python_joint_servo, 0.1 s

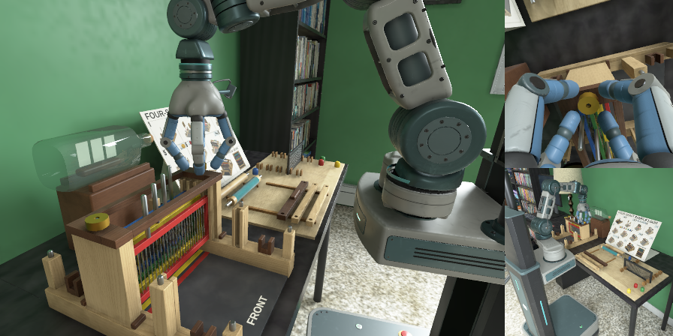R joints -77 77 20 89 -1 71 -111, 504 166 204, -1 1 -100, -38 92 1, 41, tips 0 -30 157, 30 0 157, 0 30 157, -30 0 158. Torso joints 502. Base. Camera 268 679 388, 23 -92 -33, -97 -25 2
arm.servo_j([-1.339, 1.338, 0.357, 1.553, -0.025, 1.237, -1.937])
arm.gripper.move(0.041)
arm.move_thumb(0.000, -0.030, 0.157)
arm.move_index(0.030, 0.000, 0.157)
arm.move_middle(0.000, 0.030, 0.157)
arm.move_ring(-0.030, 0.000, 0.158)
torso.move(0.502)
base.move(0.000, 0.000, 0.000)

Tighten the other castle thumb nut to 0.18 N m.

arm.servo_j([-1.312, 1.307, 0.336, 1.584, -0.022, 1.222, -2.406])
arm.move_ring(-0.030, 0.000, 0.157)
